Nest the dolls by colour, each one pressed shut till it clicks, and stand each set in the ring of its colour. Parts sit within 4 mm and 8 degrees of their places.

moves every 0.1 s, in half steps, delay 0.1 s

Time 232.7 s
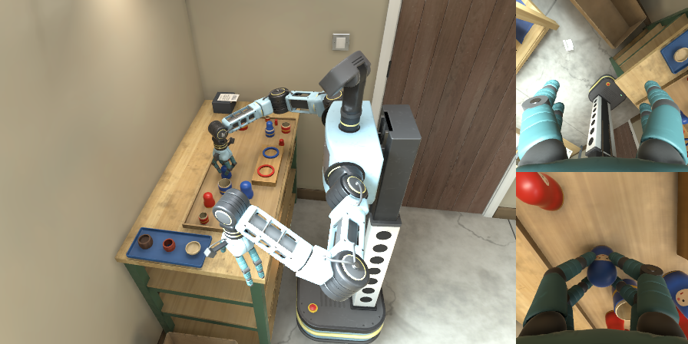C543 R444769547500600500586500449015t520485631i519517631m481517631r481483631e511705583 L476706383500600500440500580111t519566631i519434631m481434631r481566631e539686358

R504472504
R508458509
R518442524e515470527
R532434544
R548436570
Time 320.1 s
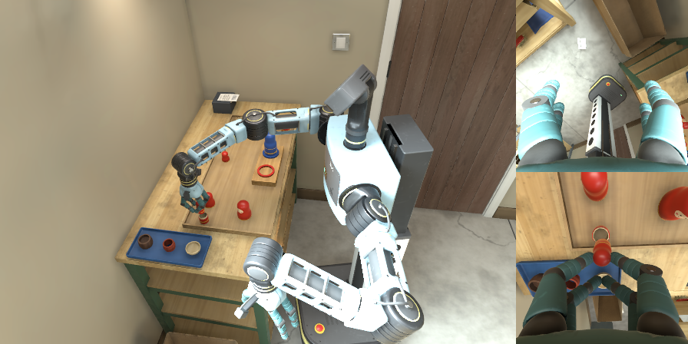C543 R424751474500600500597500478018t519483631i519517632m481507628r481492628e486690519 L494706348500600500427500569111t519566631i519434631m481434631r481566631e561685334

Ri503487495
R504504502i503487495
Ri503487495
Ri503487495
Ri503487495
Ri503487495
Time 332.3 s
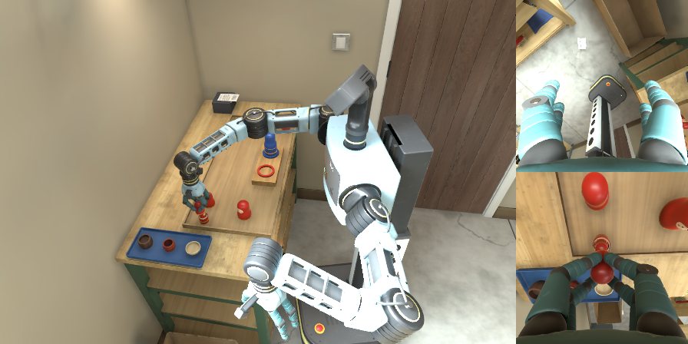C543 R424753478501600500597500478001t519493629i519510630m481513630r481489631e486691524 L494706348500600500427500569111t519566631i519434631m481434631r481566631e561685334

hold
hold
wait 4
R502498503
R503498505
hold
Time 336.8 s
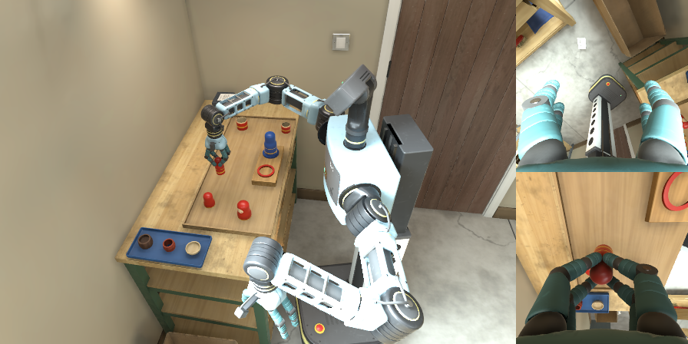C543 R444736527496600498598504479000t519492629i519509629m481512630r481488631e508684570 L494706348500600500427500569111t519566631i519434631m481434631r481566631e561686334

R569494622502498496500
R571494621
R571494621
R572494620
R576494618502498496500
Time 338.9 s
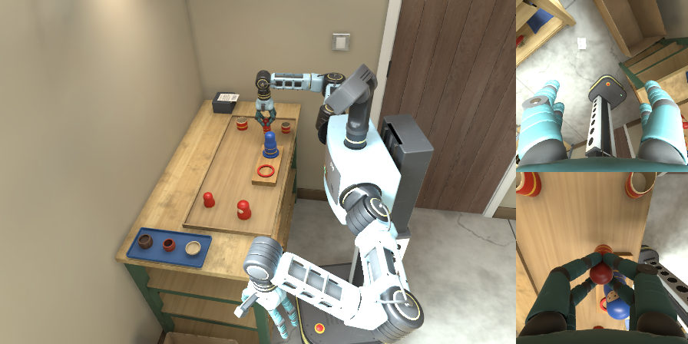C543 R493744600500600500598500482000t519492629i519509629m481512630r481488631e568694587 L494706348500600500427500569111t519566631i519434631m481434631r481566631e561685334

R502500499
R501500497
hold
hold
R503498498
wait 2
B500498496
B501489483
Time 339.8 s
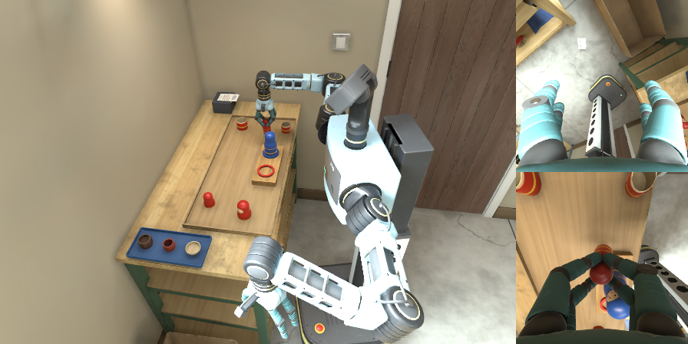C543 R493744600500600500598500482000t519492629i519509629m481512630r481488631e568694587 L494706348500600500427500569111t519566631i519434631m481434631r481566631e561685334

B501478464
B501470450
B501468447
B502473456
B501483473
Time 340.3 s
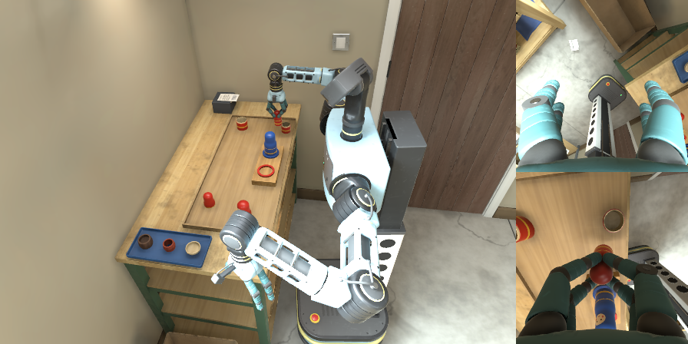C543 R509744620500600500595500470000t519492629i519509629m481512630r481488631e583694598 L479706371500600500437500577111t519566631i519434631m481434631r481566631e544685348

hold
hold
hold
hold
hold
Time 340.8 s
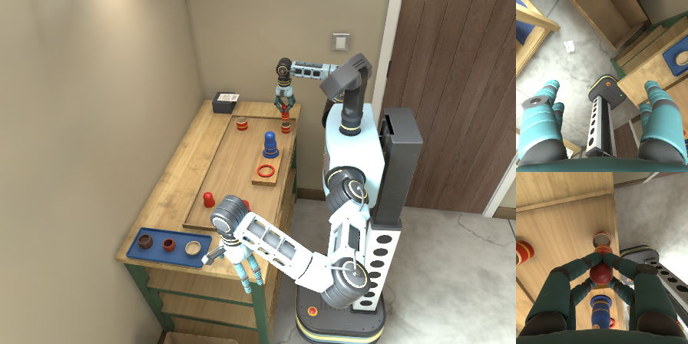C543 R516743626500600500594500466000t519492629i519509629m481512630r481488631e589694602 L475707378500600501440500580111t519566631i519434631m481434631r481566631e538685353

hold
hold
hold
hold
hold
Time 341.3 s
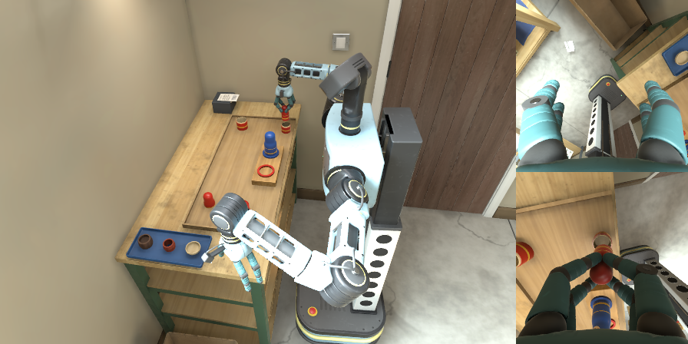C543 R516744627500600500594500466000t519492629i519509629m481512630r481488631e588694602 L475706379500600500440500580111t519566631i519434631m481434631r481566631e538685353

hold
hold
R506512503
R508522503
R508530503
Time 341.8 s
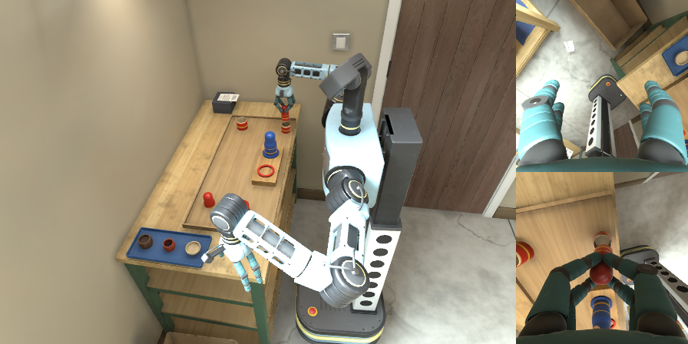C543 R516744627500600500594500466000t519492629i519509629m481512630r481488631e588694602 L475706379500600500440500580111t519566631i519434631m481434631r481566631e538685353

R507526502
R504518501
R503508500501502501500
hold
R503500497
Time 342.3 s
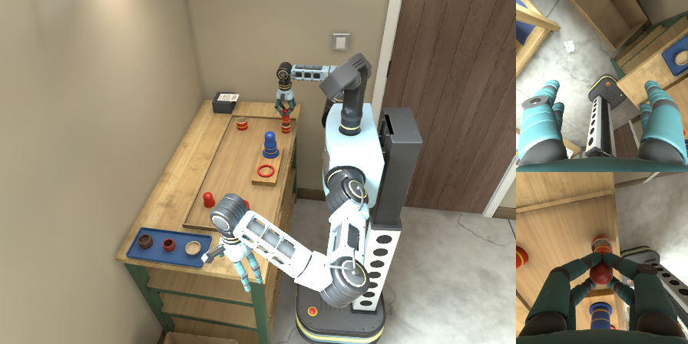C543 R517749628500600500594500466000t519492629i519509629m481512630r481488631e589694602 L475706379500600500440500580111t519566631i519434631m481434631r481566631e538685353

R503500497500500500500
hold
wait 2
R503502503500500503500
R504508507498500507500
R506514509497500508500
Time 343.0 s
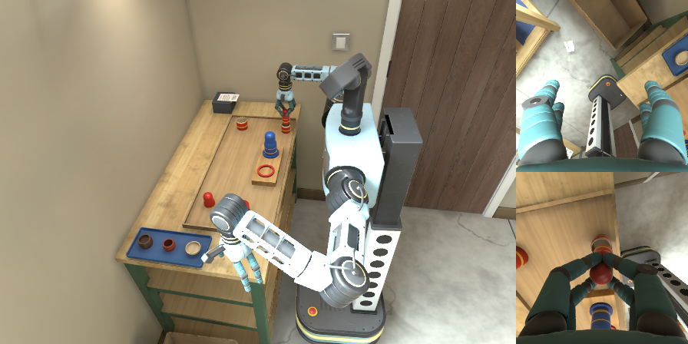C543 R517750628500600500594500465000t519492629i519509629m481512630r481488631e589694602 L475706379500600500440500580111t519566631i519434631m481434631r481566631e538685353

R504518507497500508500
R503526503
R501532501
R503536500
R503536500
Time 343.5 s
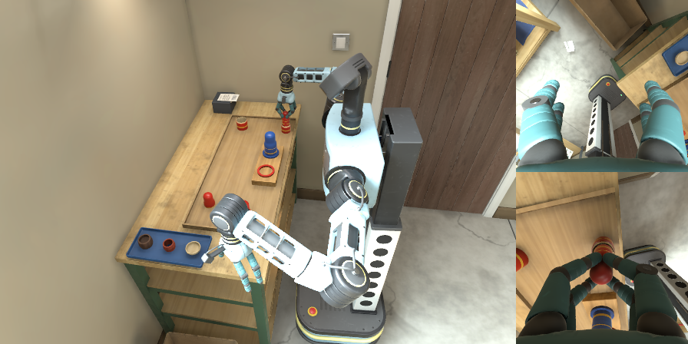C543 R518755629495600498594504465000t519492629i519509629m481512630r481488631e591694601 L475706379500600500440500580111t519566631i519434631m481434631r481566631e538685353

R503536500e501508499
R501532499
R501524499
R501516499
R501510499
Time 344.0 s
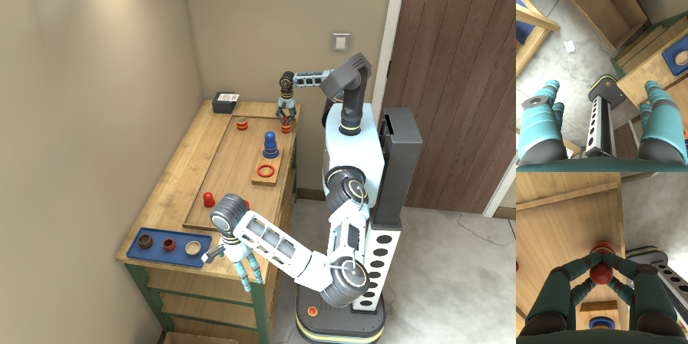C543 R518762629495600499594504465000t519492629i519509629m481512630r481488631e590695601 L475706379500600500440500580111t519566631i519434631m481434631r481566631e538685353

R501504499
hold
hold
Rt499502499i500495498m500494497r500509496
Rt499491501i500506501m500505500r500497499
Rt499479502i500519502m500517501r500484500
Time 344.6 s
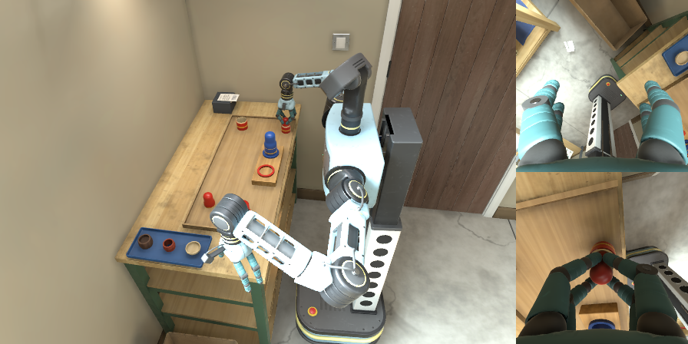C543 R518764629495600499594504465001t519492629i519509629m481512630r481488631e590695601 L475706379500600500440500580111t519566631i519434631m481434631r481566631e538685353

Rt499476502i500523502m500520502r500479501
Rt500482501i500520501m500518501r500481501
Rt500492500i500511500m500509500r500490500
Rm500504500
Ri500501500
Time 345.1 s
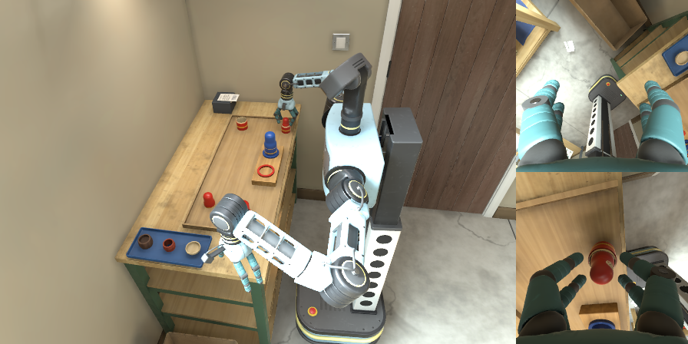C543 R518764629495600499594504465049t519467631i519533631m481533631r481468631e590695601 L475706379500600500440500580111t519566631i519434631m481434631r481566631e538685353

hold
R503496500
R503492500
R503488500
R501476499
R501462499
R497442494
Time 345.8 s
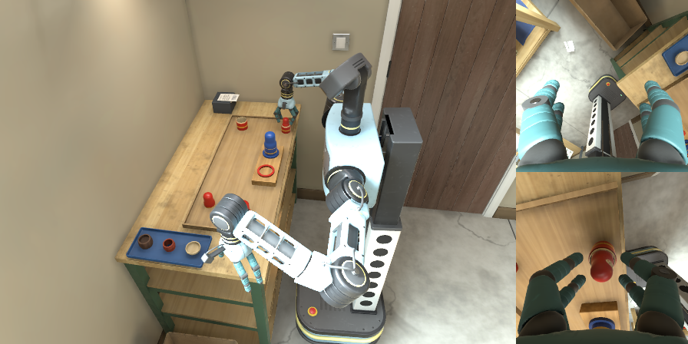C543 R518762629495600499594504465050t519467631i519533631m481533631r481467631e590695601 L475706379500600500440500580111t519566631i519434631m481434631r481566631e538685353

R489422489
R469412474
R444414454
R420430435e442496520
R405452420
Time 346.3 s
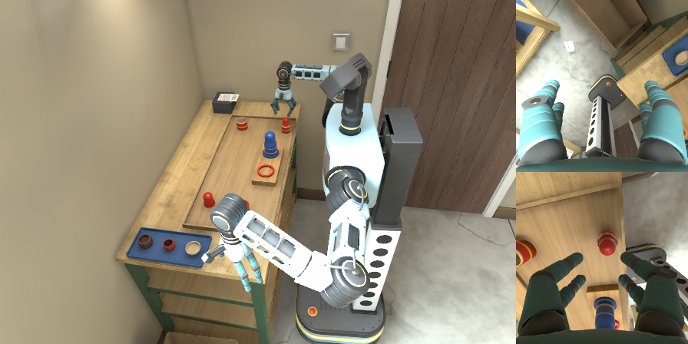C543 R513746625495600499593505465050t519467631i519533631m481533631r481467631e588693602 L475706379500600500440500580111t519566631i519434631m481434631r481566631e538685353

R398472412
R398488407
R399498403500500500500
R402504397500500500500
R404508396499500499500
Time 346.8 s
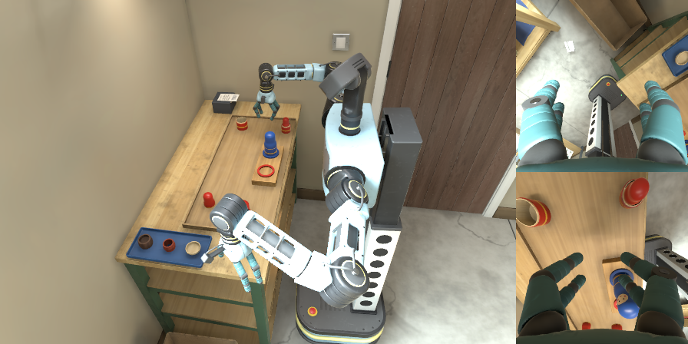C543 R491740607496600499594504465050t519467631i519533631m481533631r481467631e570690606 L475706379500600500440500580111t519566631i519434631m481434631r481566631e538685353

R408510394499500499500
R409510393
R412510390500500500500
R415510387e387484465
R419510386500500500500
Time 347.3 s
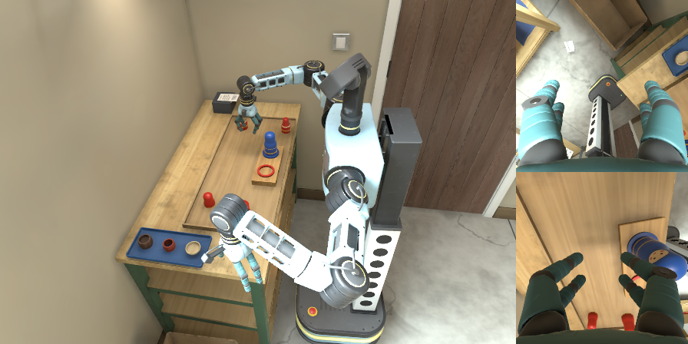C543 R471742584498600499594502465050t519467631i519533631m481533631r481467631e546687604 L475706379500600500440500580111t519566631i519434631m481434631r481566631e538685353

R422508386
R425508383
R428510380500500500500
R429510379
R434510378
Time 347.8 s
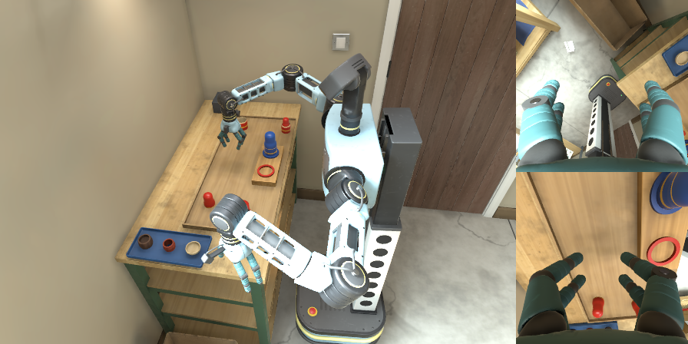C543 R453744559499600500594501465050t519467631i519533631m481533631r481467631e523685593 L475706379500600500440500580111t519566631i519434631m481434631r481566631e538685353

R435510376
R441512373500500500500
R444514373
R446518373
R449526373
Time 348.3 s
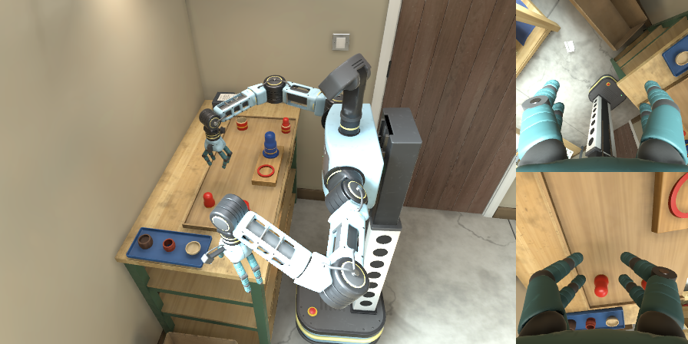C543 R439747532500600500594500465050t519467631i519533631m481533631r481467631e504686572 L475706379500600500440500580111t519566631i519434631m481434631r481566631e538685353

R458534382499498501500
R465544398
R475548426
R485548456
R493536482
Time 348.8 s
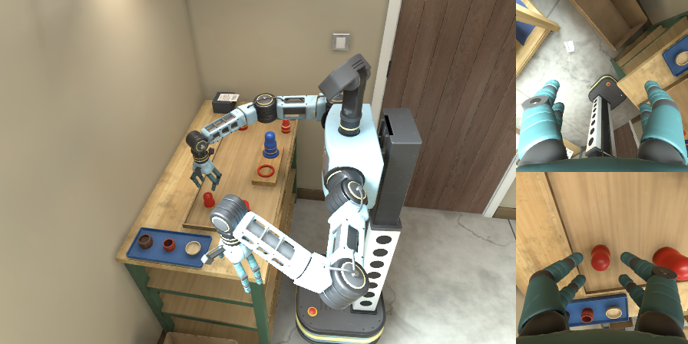C543 R430754507501600500594499466050t519467631i519533631m481533631r481467631e495692546 L475706379500600500440500580111t519566631i519434631m481434631r481566631e538685353

R499522496
hold
hold
hold
hold
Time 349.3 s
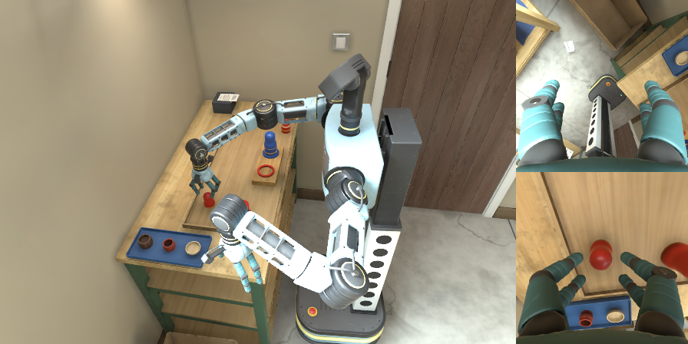C543 R428759504500600500594500466050t519467631i519533631m481533631r481467631e495694542 L475706379500600500440500580111t519566631i519434631m481434631r481566631e538685353

R503500503
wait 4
R506498503
hold
R504498504
hold
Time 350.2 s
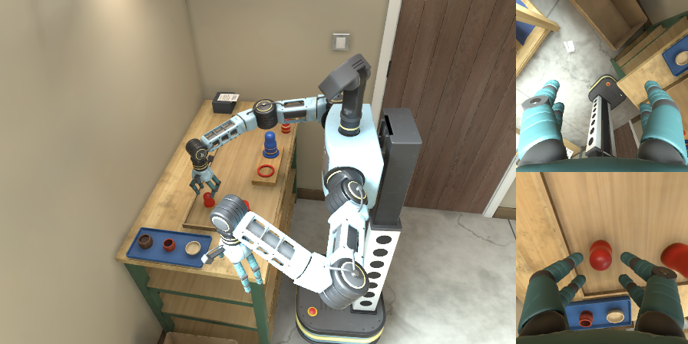C543 R429760504500600500594500466050t519467631i519533631m481533631r481467631e495694542 L475706379500600500440500580111t519566631i519434631m481434631r481566631e538685353

hold
hold
R501508501t500505500i500495500m500495500r500505500
R500518503
R500530503t500505500i500495500m500495500r500505500
R500536503500500500500t500505500i500495500m500495500r500505500
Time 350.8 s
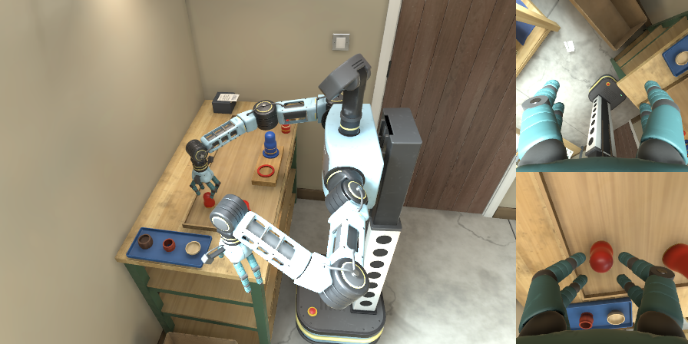C543 R428761505500600500594500466042t519471631i519529631m481530631r481471631e495695542 L475706379500600500440500580111t519566631i519434631m481434631r481566631e538685353

R501536501t500505500i500495500m500495500r500505500
R503534503t500505500i500495500m500495500r500505500
R504524501t500505500i500495500m500495500r500505500
R504516501t500505500i500495500m500495500r500505500
Rt500505500i500495500m500495500r500505500
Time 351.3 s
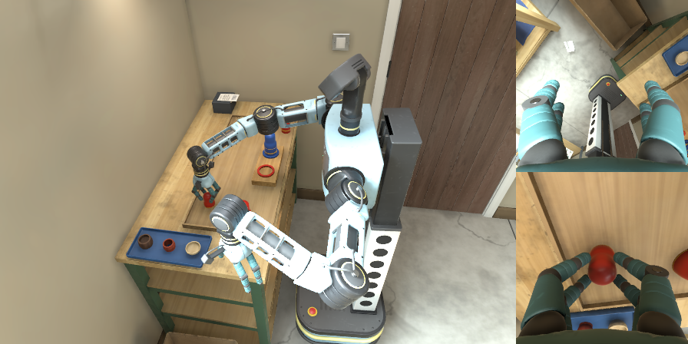C543 R428769505500600500594500466028t519478631i519523631m481523631r481477631e496699539 L475706379500600500440500580111t519566631i519434631m481434631r481566631e538685353

R503502503t500505500i500495500m500495500r500505500
Rt500505500i500495500m500495500r500505500
Rt500503499i500496499m500496499r500504499
Rt500508496i500487495m500487495r500512495
Rt500514494i500479491m500478491r500521491
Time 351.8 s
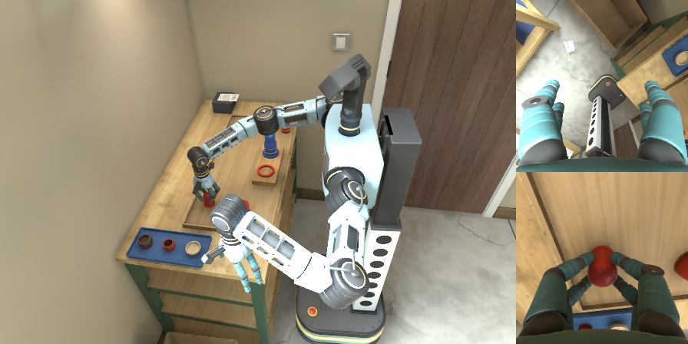C543 R428769505500600500594500466020t519483631i519519631m481519631r481481631e496699539 L475706379500600500440500580111t519566631i519434631m481434631r481566631e538685353

Rt500515493i500476489m500476488r500523489
Rt500514494m500477489r500521490
R504494501i500478490
R504486501m500478490r500521491
R504472501t499513495
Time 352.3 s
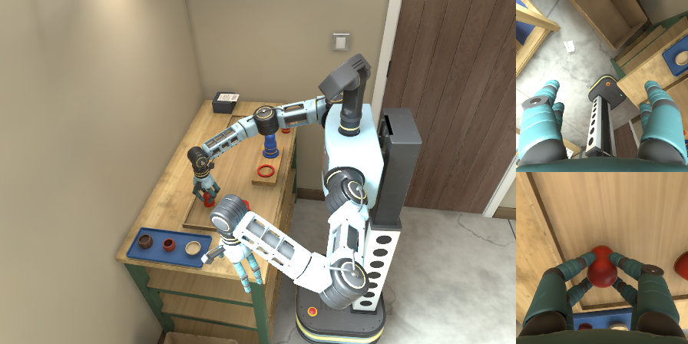C543 R428769505500600500594500466016t519485630i519517630m481517630r481484630e496699539 L475706379500600500440500580111t519566631i519434631m481434631r481566631e538685353

R506456506
R513436513
R522418526
R539410543
R554408562e520444601
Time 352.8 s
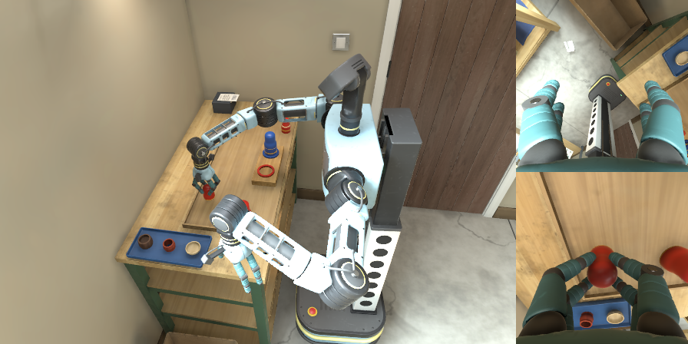C543 R430757507500600500594500466016t519485630i519517630m481517630r481484630e495694545 L475706379500600500440500580111t519566631i519434631m481434631r481566631e538685353

R568418579
R578430589
R584442594
R585452596
R588460599
